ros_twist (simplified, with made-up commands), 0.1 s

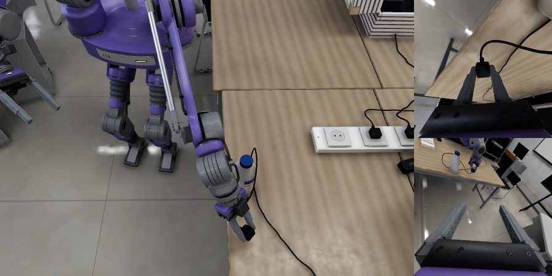R 474 -23 262, 41 83 -38, 88 -24 41, 80. L 611 559 62, 24 42 -87, -87 50 1, 30. Camera 937 524 944, -56 -12 -82, -20 98 -1

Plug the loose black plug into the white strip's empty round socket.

right_twist: {linear: {x: 0.000, y: 0.000, z: 0.000}, angular: {x: 0.00, y: 0.00, z: 0.00}}
right_gripper: {position: 0.080}
left_twist: {linear: {x: -0.094, y: 0.126, z: 0.152}, angular: {x: -0.16, y: 0.21, z: -0.46}}
left_gripper: {position: 0.000}
